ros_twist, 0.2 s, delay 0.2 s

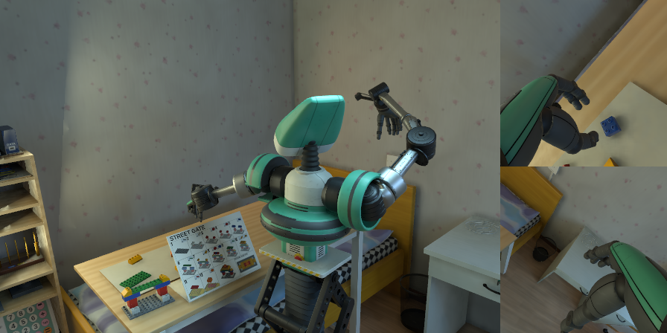R 528 -20 602, 0 0 -100, 100 0 0, 96, tips 15 -12 123, 21 106 124, 4 106 125, -13 107 122, -28 104 102. L 136 828 121, 1 -2 -100, -39 -92 1, 43, tips 15 -18 125, 23 -76 126, 6 -76 125, -10 -40 66, -21 -39 60. Base. Camera -1094 -799 971, 68 68 -27, 69 -72 -4

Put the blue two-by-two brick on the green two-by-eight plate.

right_twist: {linear: {x: 0.000, y: 0.000, z: 0.000}, angular: {x: 0.00, y: 0.00, z: 0.00}}
right_gripper: {position: 0.096}
right_thumb: {thumb_x: 0.000, thumb_y: 0.000, thumb_z: 0.000}
right_index: {index_x: 0.000, index_y: 0.000, index_z: 0.000}
right_middle: {middle_x: 0.000, middle_y: 0.000, middle_z: 0.000}
right_ring: {ring_x: 0.000, ring_y: 0.000, ring_z: 0.000}
right_little: {little_x: 0.000, little_y: 0.000, little_z: 0.000}
left_twist: {linear: {x: 0.004, y: -0.006, z: -0.159}, angular: {x: 0.00, y: 0.00, z: 0.02}}
left_gripper: {position: 0.044}
left_thumb: {thumb_x: 0.000, thumb_y: 0.000, thumb_z: 0.000}
left_index: {index_x: 0.000, index_y: 0.000, index_z: 0.000}
left_middle: {middle_x: 0.000, middle_y: 0.000, middle_z: 0.000}
left_ring: {ring_x: 0.000, ring_y: 0.000, ring_z: 0.000}
left_little: {little_x: 0.000, little_y: 0.000, little_z: 0.000}
cmd_vel: {linear: {x: 0.000, y: 0.000}, angular: {z: 0.00}}
